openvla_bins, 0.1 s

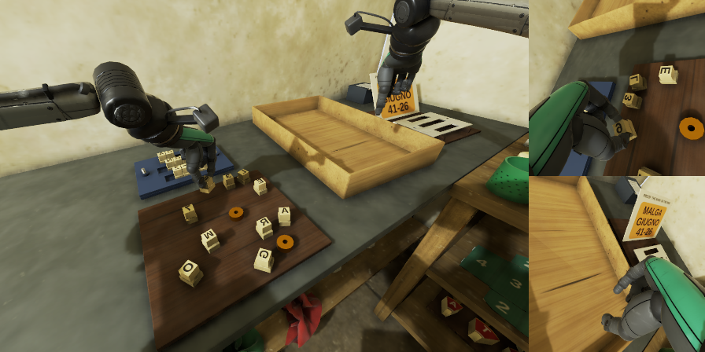R 289 -175 514, 4 82 58, 44 -53 72, 20, tips 16 22 124, 15 71 126, 7 43 74, -10 41 66, -22 39 60. L -125 4 442, 1 81 58, -30 56 -77, 6, tips 15 -30 124, 16 -59 125, 6 -44 69, -10 -40 61, -21 -40 55. Base. Head 3 14. Camera 328, -2 -81 -59

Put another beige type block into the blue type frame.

128 128 128 128 128 128 54 128 128 128 128 128 128 128 128 128 128 128 128 128 128 128 125 124 127 128 122 124 0 128 128 128 128 128 128 128 128 128 128 128 128 128 128 128 128 128 128 128 128
